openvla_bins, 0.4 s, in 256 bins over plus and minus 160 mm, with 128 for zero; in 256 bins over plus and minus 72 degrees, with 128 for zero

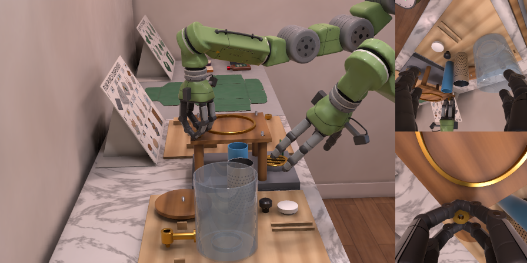R 1 1 1500, 4 94 35, 83 17 -54, 0, tips 19 -5 146, 18 2 145, -18 4 146, -18 -2 145. L 225 38 1177, -37 64 67, -71 27 -65, 126, tips 18 74 146, 18 -74 147, -18 -74 147, -18 74 146. Base. Camera 697, -4 -94 -35

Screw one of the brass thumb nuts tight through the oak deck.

128 128 128 132 210 159 0 128 128 128 128 128 128 128 128 128 128 128 128 128 128 128 128 128 128 255 128 128 128 128 128 128 128 128 128 128 128 128 128 128 128
